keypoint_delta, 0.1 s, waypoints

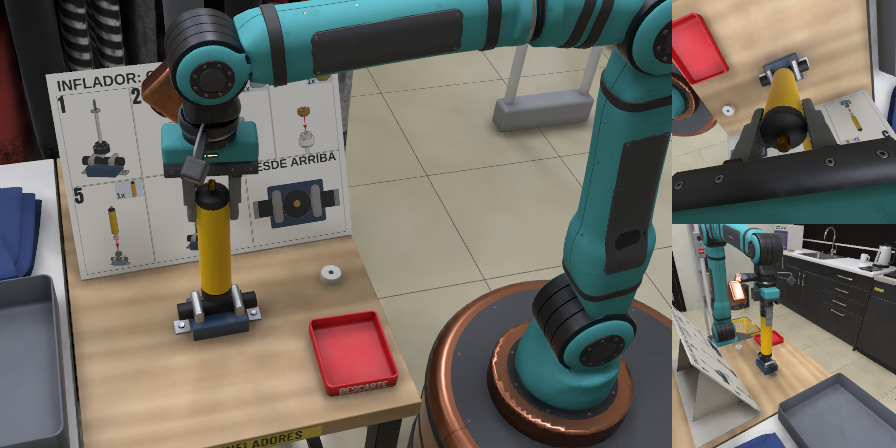R -108 745 807, 0 100 0, -99 0 -15, 41. Camera 1742, 4 69 73, 100 -6 0

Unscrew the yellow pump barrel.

R501499500475501527525501471
